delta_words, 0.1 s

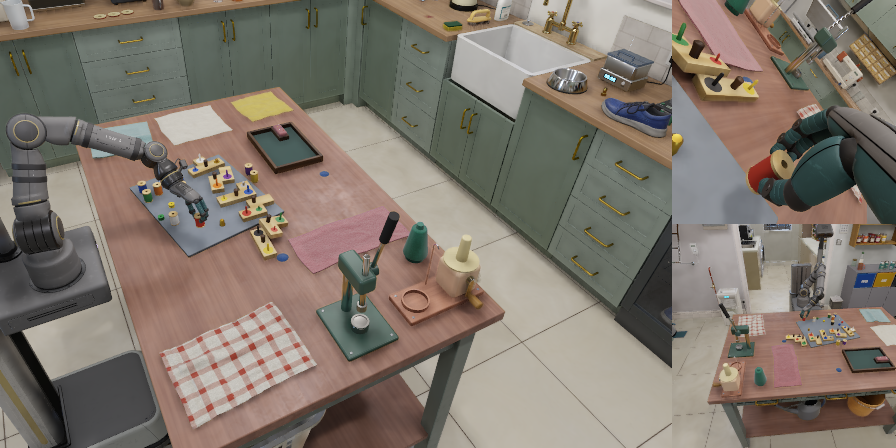R -370 992 1173, 16 98 -13, 78 -20 -59, 21, tips 13 23 104, 20 57 105, 5 57 105. Base. Camera 1084, 2 65 76, 100 -4 0

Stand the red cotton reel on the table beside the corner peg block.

R right 61 away 9 ccw 6 close 15t501508498i499497499m500496499 B500500500
